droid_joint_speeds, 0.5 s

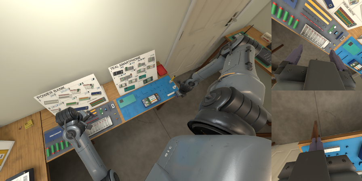R joints 10 86 -91 95 -9 -9 -63, 97 -555 12, 0 0 -100, 43 90 0, 5. L joints 17 -7 -16 94 -6 -112 23, 495 87 221, 0 0 -100, 0 -100 0, 94. Torso joints 594. Base. Head -52 66. Camera 197 -47 902, 25 -32 -91, -79 -62 0

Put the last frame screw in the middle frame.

[0.00, 0.00, 0.00, 0.00, 0.00, 0.00, 0.00, 0.92, 0.00, 0.00, 0.00, 0.00, 0.00, 0.00, 0.00, 0.00, 0.000, 0.000, 0.000, 0.000, 0.00, 0.00]
